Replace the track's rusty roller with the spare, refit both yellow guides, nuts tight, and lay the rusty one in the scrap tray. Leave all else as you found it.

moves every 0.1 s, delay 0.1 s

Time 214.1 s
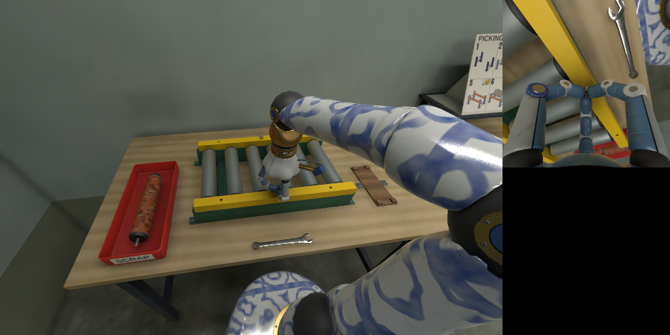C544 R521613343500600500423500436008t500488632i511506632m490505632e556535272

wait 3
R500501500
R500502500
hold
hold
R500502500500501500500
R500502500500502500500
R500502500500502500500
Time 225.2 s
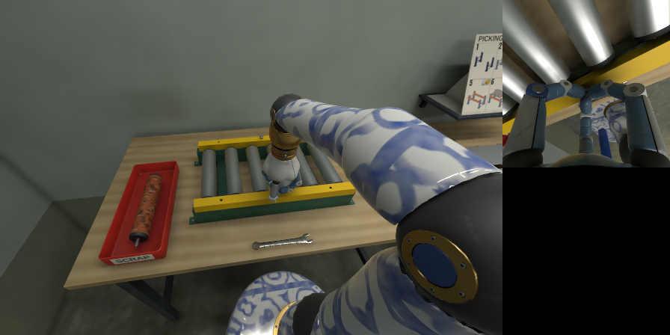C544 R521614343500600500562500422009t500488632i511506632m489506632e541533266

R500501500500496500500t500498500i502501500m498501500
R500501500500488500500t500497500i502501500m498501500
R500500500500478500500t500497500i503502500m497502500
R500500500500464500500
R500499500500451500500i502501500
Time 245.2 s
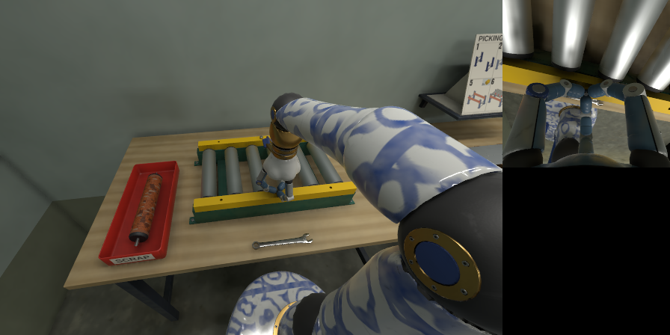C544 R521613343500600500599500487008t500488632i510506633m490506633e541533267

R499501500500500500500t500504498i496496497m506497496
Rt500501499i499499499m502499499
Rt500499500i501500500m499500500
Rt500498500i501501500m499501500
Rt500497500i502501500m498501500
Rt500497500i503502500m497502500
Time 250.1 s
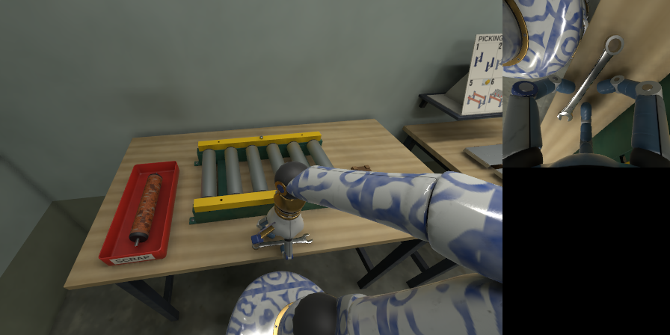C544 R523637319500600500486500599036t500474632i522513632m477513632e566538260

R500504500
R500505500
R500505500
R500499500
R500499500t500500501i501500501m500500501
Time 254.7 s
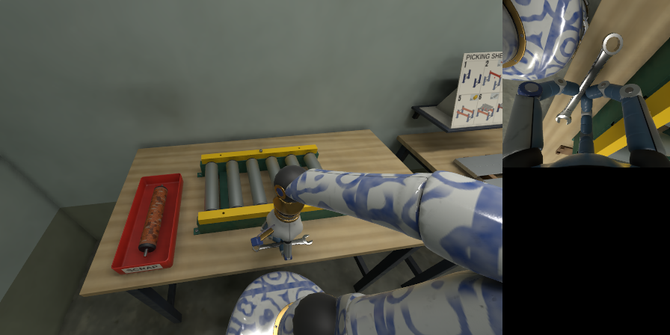C544 R523636319500600500486500599008t500481632i507504633m493505633e567539259

R497462503499500500500
R484473513497500500500
R469488524495499500500
R461498530495499500500
R461502530495499500500
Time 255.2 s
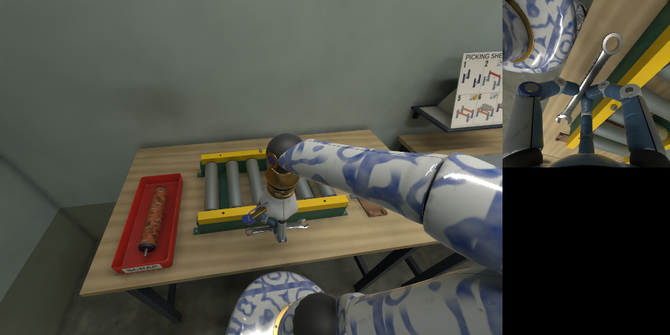C544 R514623326500600495486504599008t500481632i507504633m493505633e554535266

R464504529496499501500
R467504526497499501500
R476503520498500501500
R483502514498500501500
R491501507
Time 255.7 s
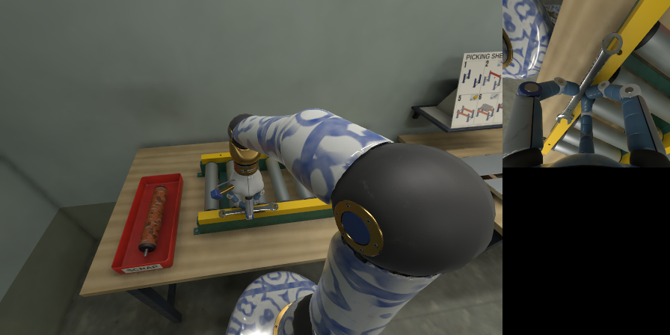C544 R497625338500599488484512598008t500481633i507504633m493505633e526534277

hold
hold
hold
R501503502503502501500
R502506503504504501500
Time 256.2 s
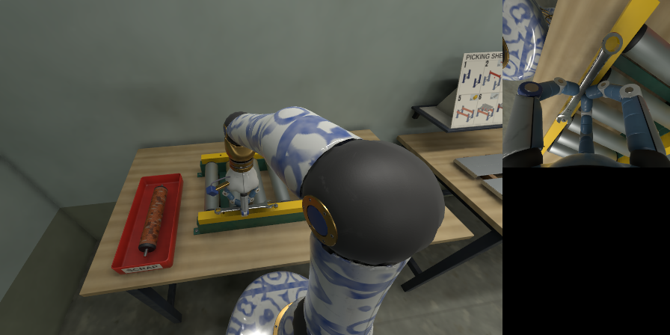C544 R496625340499599488485512598008t500481633i507504633m493505633e526534277

R503506502504504501500
R502506501503503500500
R501505500
R500505500501500499500
R501505500501500498500
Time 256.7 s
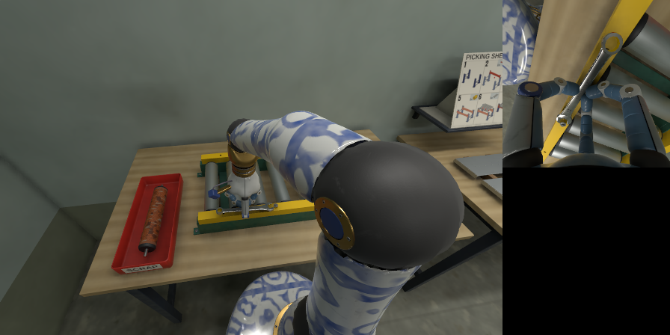C544 R497629341498600493490507599008t500481633i507504633m493505633e527533277

R501505500
R500503500500500499500
hold
hold
Rt500504498i497498497m503498497
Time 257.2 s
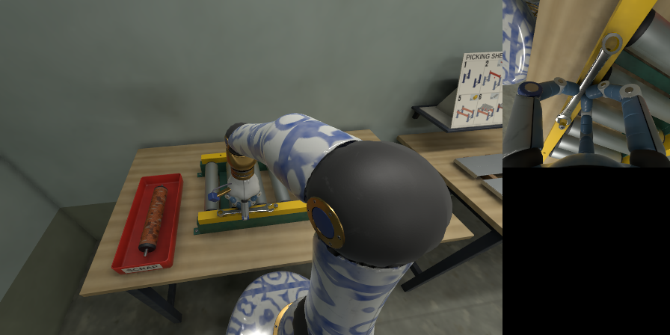C544 R497631341500600494490506599008t500481633i507504633m493505633e526534277

Rt500500499i504502499m495502499
Rt500495501i513507500m487507500
Rt500493502i515508501m485508501
Rt500494501i513507501m487507501
Rt500497499i507504500m493504500
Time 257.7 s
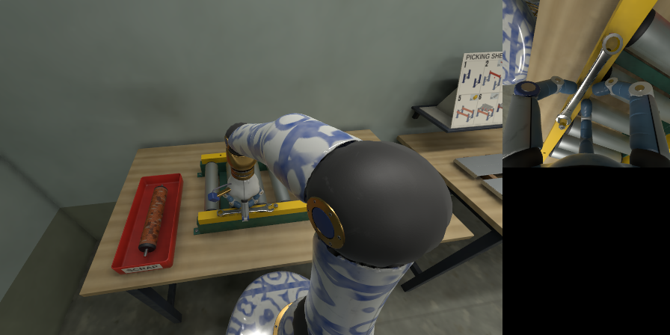C544 R497631341500600494490506599031t500475634i520511633m480512633e526534277

Rm497501500
hold
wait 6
R500497500500498500500
R499492500500493500500
R496491499500483501500
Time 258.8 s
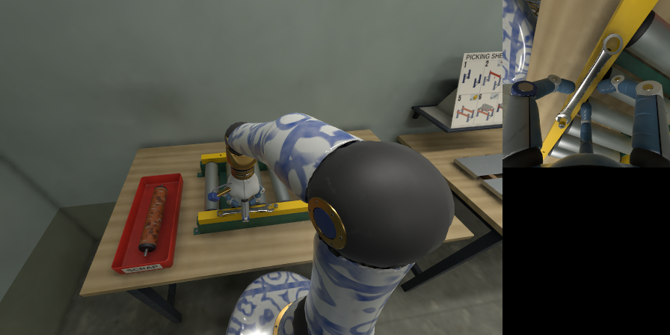C544 R497629341500600494485506599037t500474632i523513632m477513633e527533277

R493495498500471502500
R491498498501464502500
R491499498501461502500
R491499498501460502500
R491500498500460502500
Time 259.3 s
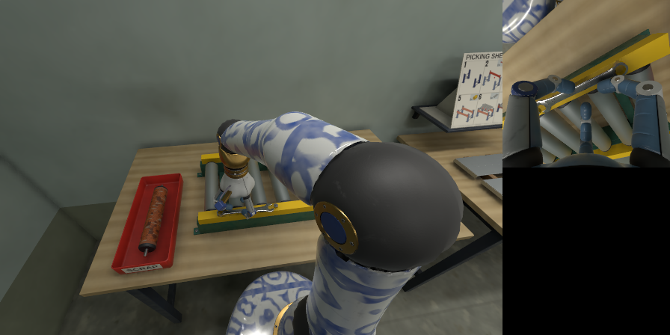C544 R492627340500600496428503569037t500474632i523513632m477513633e527533276

R491500497500460502500
R491500497501460502500
R491499498501460502500
R491499498501460502500
R491499498501460501500
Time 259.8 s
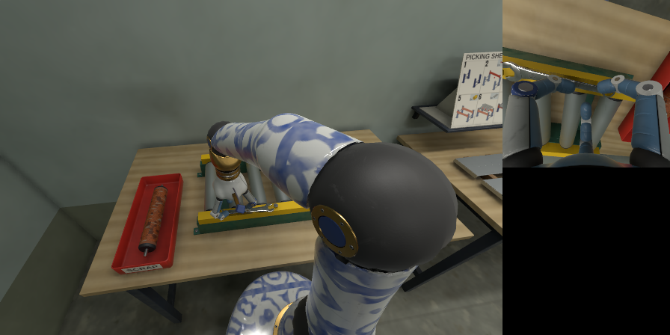C544 R487627338500600497400500501037t500474632i523513632m477513633e526533276

R491499497501460501500
R491500497500460501500
R491500498500459501500
R491499498501460501500
R491499498501460501500
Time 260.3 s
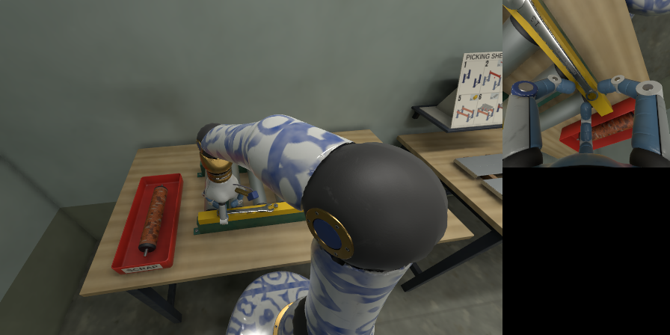C544 R483627337500600498422499437037t500474632i523513632m477513633e525534276

R492500498501465501500
R494503498501473500500e494501498
R496503499501483500500
R498501499500493500500
hold
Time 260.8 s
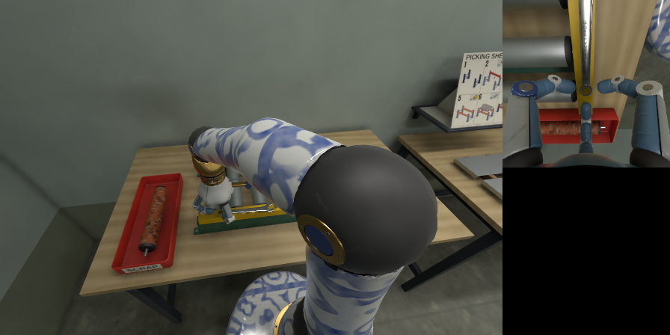C544 R479628336500600500462500407037t500474632i523513632m477513633e523534276

R500500500500500500500
hold
R500501500
R501503500
R500505500
R500505501
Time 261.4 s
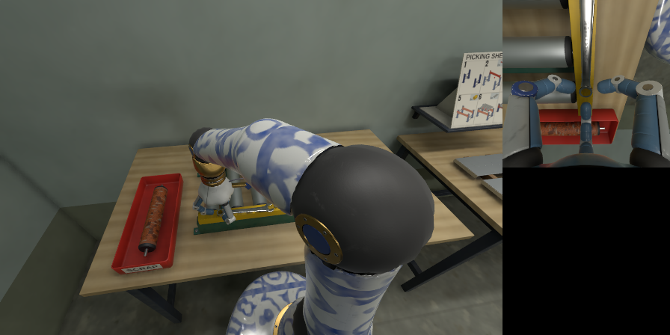C544 R479629336500600500462500407037t500474632i523513632m477513633e522534276

R500504501
R500504500
R500504500
R500504500
R501499500
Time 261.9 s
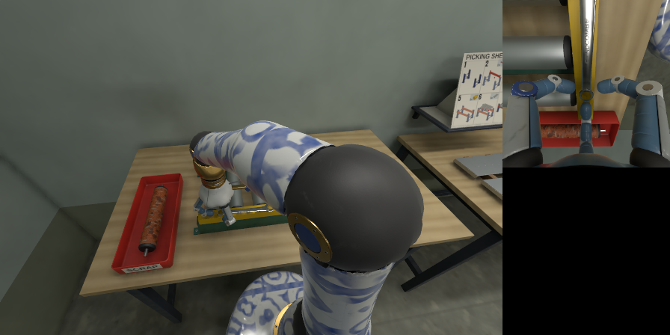C544 R479631337500600500462500407036t500474632i523513632m478513632e521534276

Rt500500501
hold
R500500500
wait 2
Rt500505500i496498500m504498500
R500499500
Rt500505500i496498500m504498500
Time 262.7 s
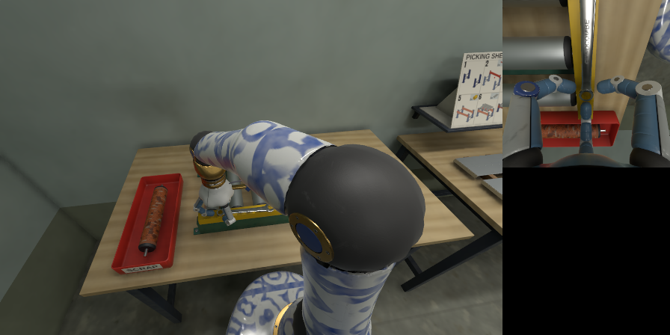C544 R479631337500600500462500407031t500477633i521512633m480511633e522534276

R500499500t500503500i496498500m504498500
Rt500503500i496498500m504498500
Rt500499499i498499499m502499499
Rt500502498i496497497m505497497
Rt500499500i500499500m501500500
R501500500t500503499i497498499m503498499
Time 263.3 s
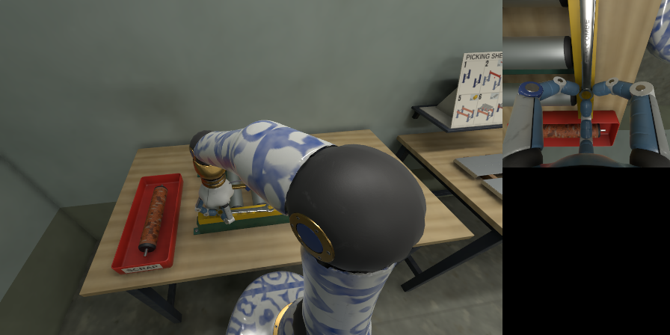C544 R479630337500600500462500407020t500481632i515509631m485509631e522534276

R503500500500499500500t500504498i494497497m505497497
R504500501t500503499i496498498m504498498
R505500501t500502499
R505500501
R505500500t500501499i499499499m502499499
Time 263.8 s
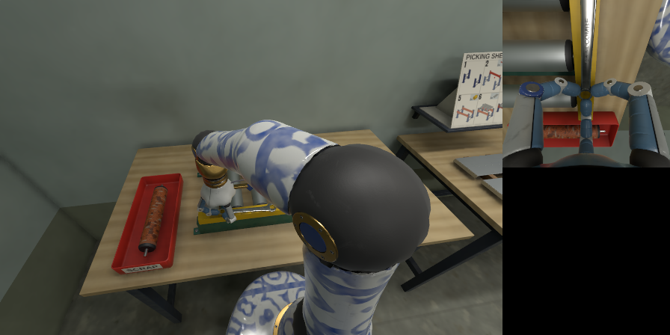C544 R481631337500600500463500407018t500482632i514508631m486508631e523534276

R504500500i499499500
R504500502i499500500m501499499
R504501504500501500500i499500500
R503501504500502500500t500501500
R502501503m501499500
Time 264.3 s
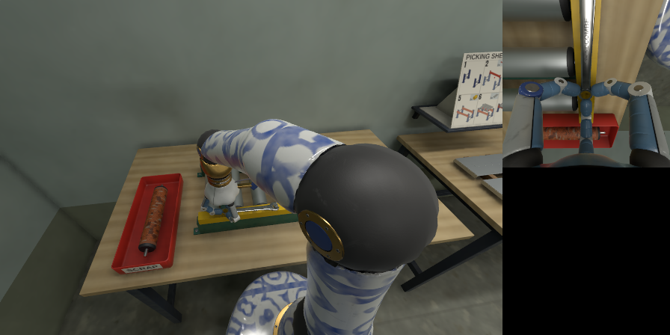C544 R483631338500600500462500407019t500482631i514508631m485508631e523534276

R502501502500501500500i498499499m502499499
R501501501i498498499m503498499
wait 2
Rt500504498i494496496m507496496
Rt500509495i488493491m513492491
Rt500512492i484491487m517490487
Ri485491488
hold
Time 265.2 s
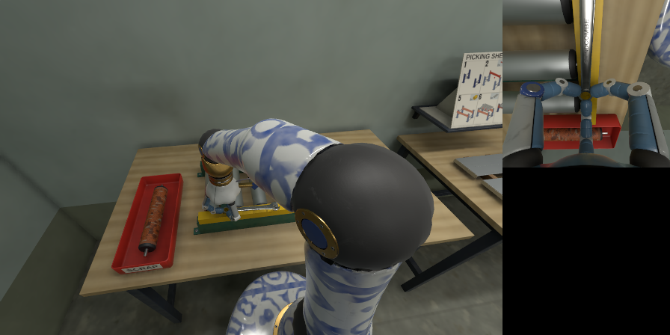C544 R483631339500600500461500408017t500483631i513508630m486508631e523534276

Rt500511493
R501500503500502500500
R501498509500507500500
R501497516500513500500
R502498523500518500500
R505499530500523500500
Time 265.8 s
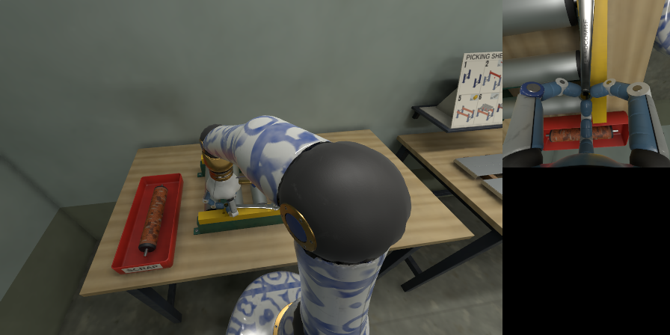C544 R483630343500600500449500414017t500483631i513508631m486508631e521535278

R508499536500528500500
R513499539500531500500
R518500539501532499500e477512520
R523500536501533499500e480512520
R527499533501533500500e486512520
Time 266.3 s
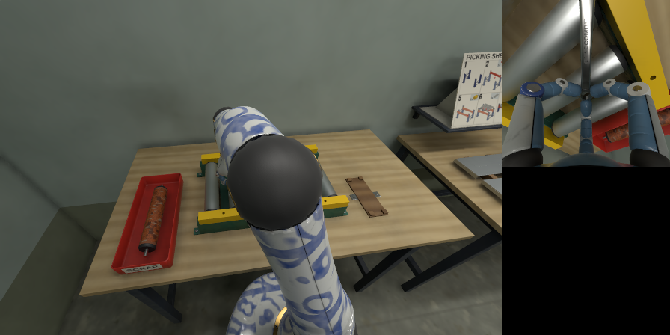C544 R490630364500600500409500458017t500483631i513508631m486508631e506541289

R531499530500532500500
R534500526500532500500
R536500522500532499500
R539499518500532499500
R541499513500532499500
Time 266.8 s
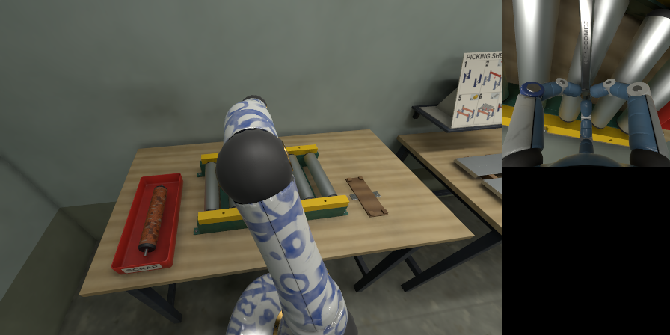C544 R505630377500600499401500510016t500483631i513508631m486509631e503545298

R542499508501533500500e501504511
R543500503501533500500e501503509
R543499498500532499500
R543499493499532499500
R541500488500532500500
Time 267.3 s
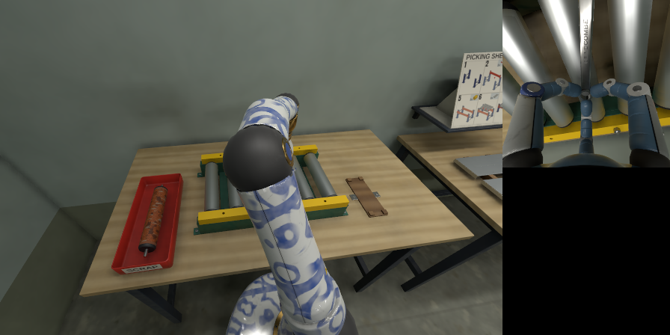C544 R530630380500600500428500569016t500484631i513508631m486509631e505548305

R540499483500532500500e504498499
R538499479499532499500
R535500475499532499500
R532499470500532500500
R528499468500531500500e500495489
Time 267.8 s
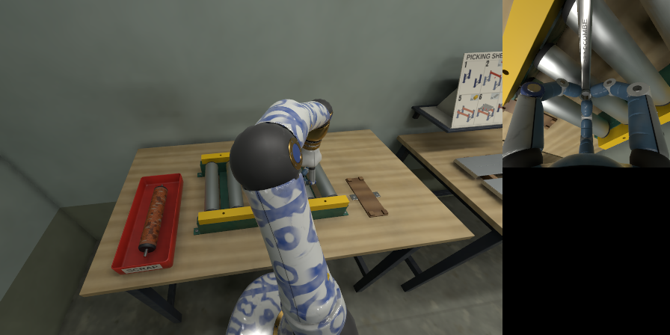C544 R549630369499600501479499598016t500484631i513508631m486509631e508545302

R522499468499528499500
R517499469498525499500
R514499470499523500500i484491487m516488486
R510500472499521500500
R508500474499518500500
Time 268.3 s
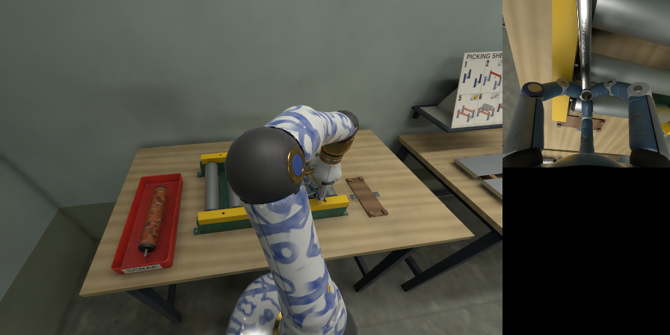C544 R557630355500600501524499597017t500485631i514509631m486510631e506543295

R505499477499515500500
R503499480499513500500e490502495
R502500483499510500500e490503497
R501500487499507500500
R501499490499505500500
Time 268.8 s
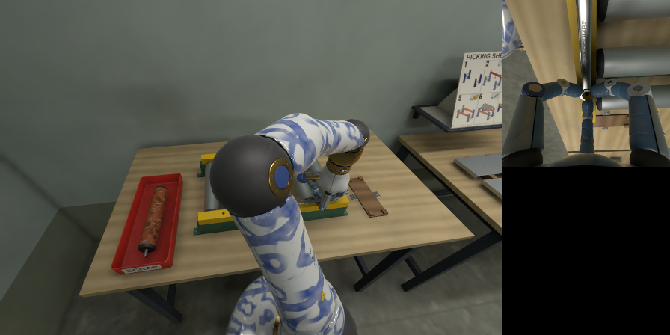C544 R559630347500600501544499590017t500485631i514509631m487510631e502544293

R500499493
hold
hold
hold
R500500500500497500500t500505497i490494493m509492493
R500500504500493500500t500501500i499499500m501499500
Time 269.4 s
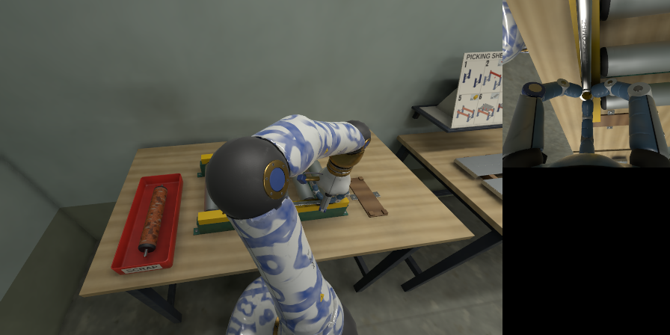C544 R559630346500600500545500589017t500485631i514509631m487510631e502544292

R499500507500492500500t500499500i501500500m500501500
R499501508500492500500
R501501507500495500500
R502500505500497500500
R501500503
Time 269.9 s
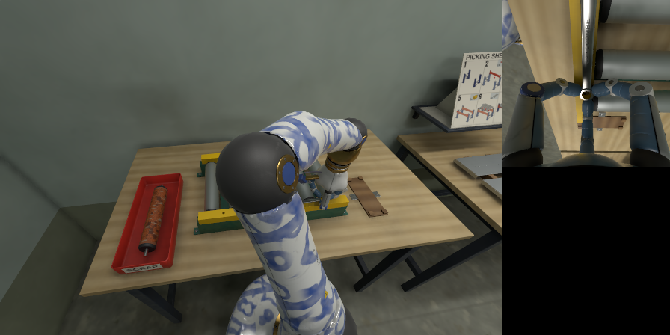C544 R559631350500600500535500594020t500483632i515509632m486511632e504543294

R501500502500499500500t500501499
R503500502i499500499m500499499
R504500501
R506499501500501500500
R507499500500502500500i499499500m501499500
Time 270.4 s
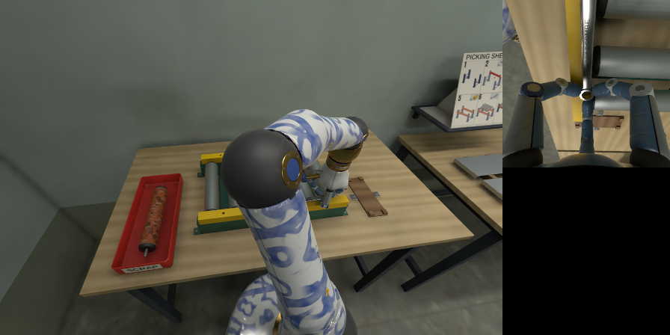C544 R560631351500600500533500594019t500483631i515510631m485511631e505543295

R507499497500504500500t500502499
R506499494500505500500i498499500
R505499493500506500500
R504499493500506500500
R503499495500504500500m502499499
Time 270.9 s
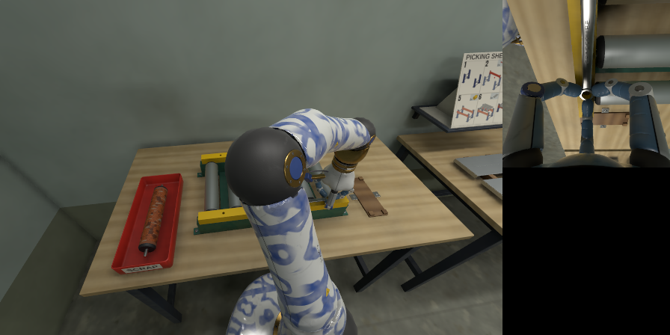C544 R564630349500600500541500591019t500484631i515510632m485511632e506543296

hold
hold
hold
Rt500496500i503501499m497501499
Rt500495500i504502499
Rt500495500i504502499m496502499
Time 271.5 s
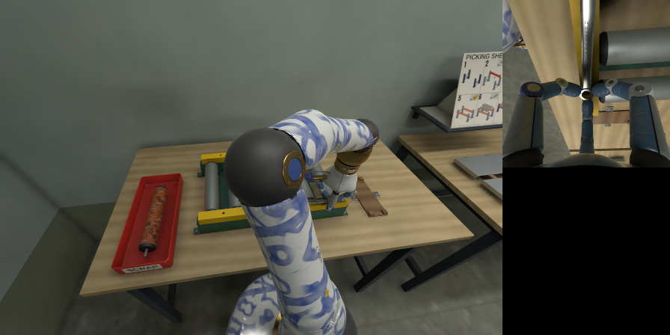C544 R564630348500600500543500590023t500481631i516510631m484511631e506543296

Ri503501501m497501501
Rt500498501m498500501
Rm498499501
R500497500i501500501m499499501
R500492500
R496491500500497500500
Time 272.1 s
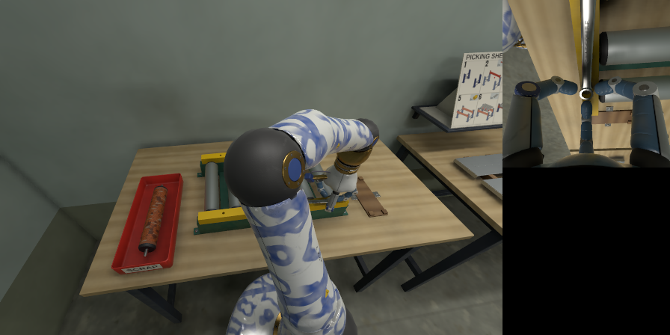C544 R564630348500600500543500590029t500477632i519511632m481512632e506543296

R489494500500491500500
R484497500500487500500
R481499500500484500500
R480500500500483500500e496498488
R480500500500483501500
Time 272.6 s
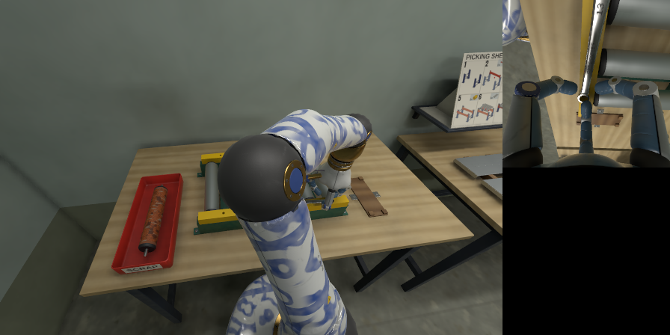C544 R557627348500600500523500597030t500477632i520511632m481512632e504542288

R480500501500483501500
R481500500500484500500
R484502500499487500500
R489505500499491500500
R495507501500495500500
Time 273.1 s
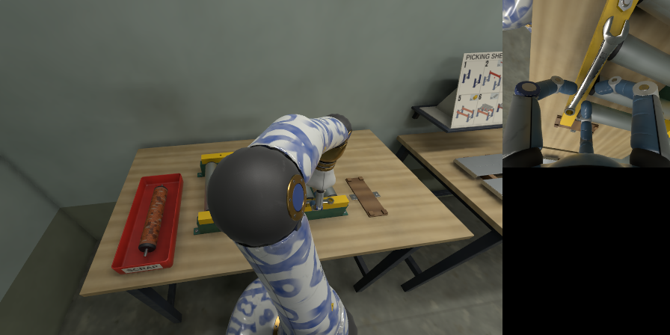C544 R547628348500600500496500600030t500477632i520511632m481512632e504540284

R498507500
R500506500
hold
hold
hold
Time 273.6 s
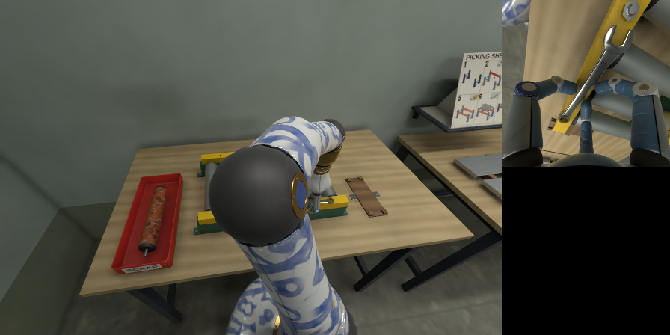C544 R546631348500600500493500600030t500477632i520511632m481512632e504540284

R500501500t500505500i496498500m504497500
hold
R500501500i496498500m504497500
Rt500503501i496497500m504498500
Rt500500501i496497500m504498500
Rt500498500i496497500m504498500
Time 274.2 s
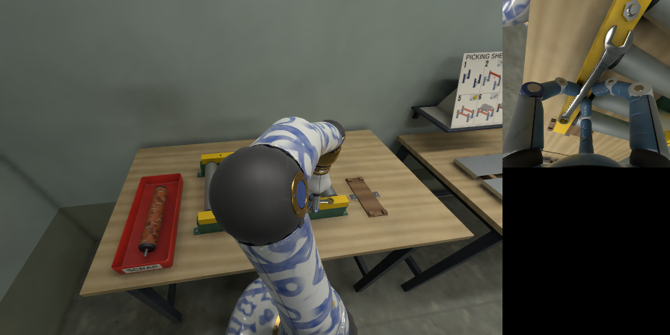C544 R546631348500600500493500600018t500482633i515509633m486508633e504540284

Ri495497500m504497500
Ri495497500m504497500
Ri495497500m505497500
Ri495497500m505497500
Ri495497499m505497499
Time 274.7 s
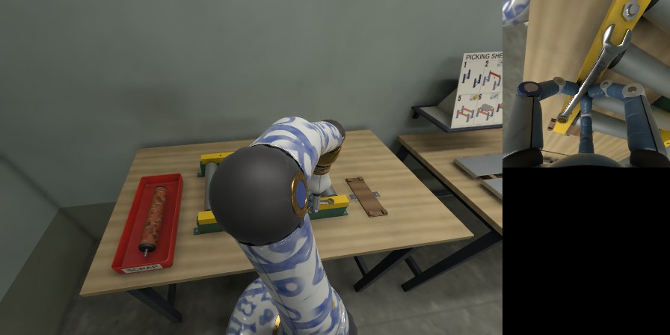C544 R546631348500600500493500600011t500480632i508506633m492505633e504540284

Ri495497499m505497499
Rt500503499i498498497m502498497
Rt500505498i496497496m504497496
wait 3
R501495500
R502489502
